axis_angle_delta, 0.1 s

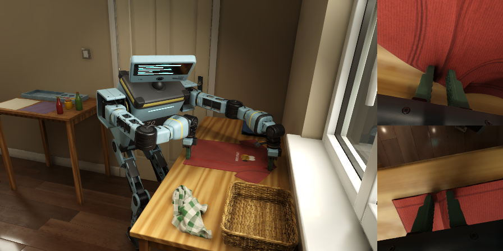R 350 67 785, 1 0 -100, -64 77 -1, 21. L 701 342 784, 1 1 -100, -62 79 0, 21. Base. Camera 1409 -797 1508, -72 59 -37, 62 78 3

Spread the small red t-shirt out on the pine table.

right position: 0.0 0.0 -0.2; rotation: -0.72 0.69 0.07 0.1; gripper: 1.3
left position: 0.0 0.0 -0.2; rotation: -0.20 0.98 0.00 0.5; gripper: 1.4
